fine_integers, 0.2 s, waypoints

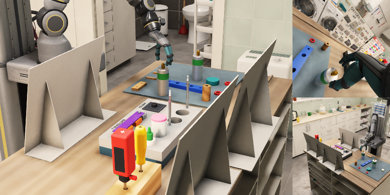R 451 161 151, 0 0 -100, 86 -51 0, 57, tips 13 4 104, 20 74 105, 5 74 105. Base. Camera 1123 -1329 689, -41 82 -39, 90 44 -1
45050,16083,15145,-27309,-15524,6,5720,1277,437,10420,2022,7408,10510,535,7426,10534,0,0,0

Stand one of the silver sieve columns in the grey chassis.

44999,15973,11807,-27259,-15558,64,5755,1280,417,10418,2020,7427,10510,527,7506,10504,0,0,0
